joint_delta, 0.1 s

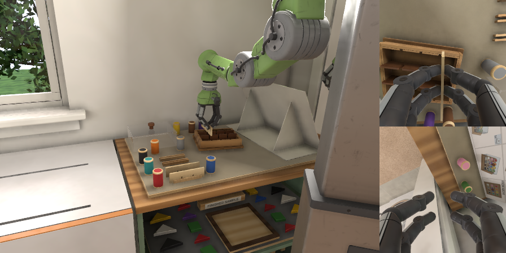R joints -9 37 36 25 159 99 54, 709 -52 250, 22 20 -96, -27 95 14, 24, tips 18 -20 147, 18 20 147, -18 20 147, -18 -20 147. L joints 35 -9 55 48 142 114 49, 430 443 112, 0 0 -100, -53 85 0, 0, tips 19 6 146, 18 -7 146, -18 -7 146, -18 7 146. Torso joints 835. Base. Camera -588 233 494, 90 26 -35, 28 -96 1

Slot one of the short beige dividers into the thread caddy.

R500500500500500500500499t500500499i500500500m500500500r500500500 L487529478477512478465500t500480488i500529481m500532480r500471482 B500500500
